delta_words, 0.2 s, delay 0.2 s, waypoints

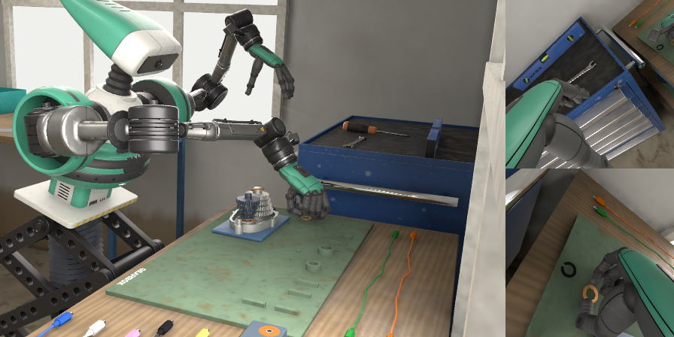R 145 414 1260, 0 100 1, 87 1 -50, 11, tips 17 28 106, 18 65 107, 6 44 71, -10 40 63, -21 39 57. L 49 157 1608, 0 100 0, -92 0 39, 96, tips 15 12 123, 21 -106 124, 4 -106 125, -13 -107 122, -28 -104 102. Base. Camera 422, 1 23 97, 100 -5 0

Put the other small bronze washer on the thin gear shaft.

R left 11 up 31 near 9 ccw 1 close 11t500503498i501496499m500500495r500501495l500500496 L right 0 B500500500
